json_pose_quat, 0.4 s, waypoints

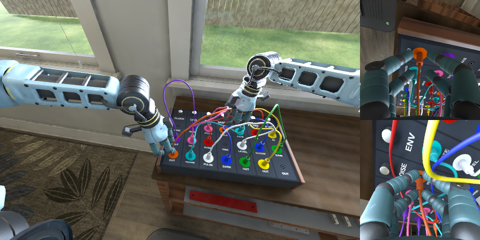R 532 -114 118, -6 14 -99, -91 -40 0, 3, tips 19 -8 131, 19 11 131, -19 10 131, -19 -10 131. L 380 102 120, 6 -25 -97, 97 26 -1, 19, tips 19 18 131, 19 -18 131, -19 -17 131, -19 17 131. Base. Camera 131 14 538, 66 12 -75, 18 -98 0
{"right": {"position": [0.532, -0.114, 0.118], "rotation": [0.042, -0.835, 0.544, 0.065], "gripper": 0.003, "thumb": [0.019, -0.008, 0.131], "index": [0.019, 0.011, 0.131], "middle": [-0.019, 0.010, 0.131], "ring": [-0.019, -0.010, 0.131]}, "left": {"position": [0.380, 0.102, 0.120], "rotation": [0.101, 0.602, 0.788, -0.082], "gripper": 0.019, "thumb": [0.019, 0.018, 0.131], "index": [0.019, -0.018, 0.131], "middle": [-0.019, -0.017, 0.131], "ring": [-0.019, 0.017, 0.131]}, "base": [0.000, 0.000, 0.000]}

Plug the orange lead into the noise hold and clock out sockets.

{"right": {"position": [0.531, -0.114, 0.110], "rotation": [0.039, -0.829, 0.555, 0.056], "gripper": 0.000, "thumb": [0.019, 0.000, 0.130], "index": [0.019, 0.005, 0.131], "ring": [-0.019, -0.009, 0.131]}, "left": {"index": [0.019, -0.019, 0.131], "middle": [-0.019, -0.018, 0.131], "ring": [-0.019, 0.018, 0.131]}}
